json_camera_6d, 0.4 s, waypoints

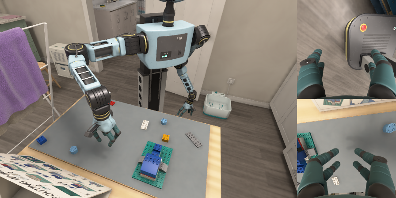R -175 167 680, -2 79 62, -90 -27 33, 36, tips 19 -25 131, 19 27 131, -19 24 131, -19 -24 131. L 336 142 1490, -18 81 55, -88 11 -45, 112, tips 19 66 131, 19 -66 131, -19 -66 131, -19 66 131. Base. Camera 1499, 3 -78 -62
{"right": {"position": [-0.175, 0.167, 0.680], "rotation": [-0.425, 0.554, -0.715, -0.905, -0.274, 0.326], "gripper": 0.036, "thumb": [0.019, -0.025, 0.131], "index": [0.019, 0.027, 0.131], "middle": [-0.019, 0.024, 0.131], "ring": [-0.019, -0.024, 0.131]}, "left": {"position": [0.336, 0.142, 1.490], "rotation": [0.429, 0.574, -0.698, -0.884, 0.109, -0.454], "gripper": 0.112, "thumb": [0.019, 0.066, 0.131], "index": [0.019, -0.066, 0.131], "middle": [-0.019, -0.066, 0.131], "ring": [-0.019, 0.066, 0.131]}, "base": [0.000, 0.000, 0.000]}

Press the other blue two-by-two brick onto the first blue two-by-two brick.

{"right": {"position": [-0.341, 0.148, 0.714], "rotation": [-0.511, 0.527, -0.680, -0.860, -0.334, 0.387], "gripper": 0.038, "thumb": [0.019, -0.027, 0.130], "index": [0.019, 0.028, 0.131], "middle": [-0.019, 0.027, 0.131], "ring": [-0.019, -0.027, 0.131]}, "left": {"position": [0.336, 0.142, 1.490], "rotation": [0.429, 0.574, -0.697, -0.884, 0.108, -0.455], "gripper": 0.112, "thumb": [0.019, 0.066, 0.131], "index": [0.019, -0.066, 0.131], "middle": [-0.019, -0.066, 0.131], "ring": [-0.019, 0.066, 0.131]}, "base": [0.000, 0.000, 0.000]}
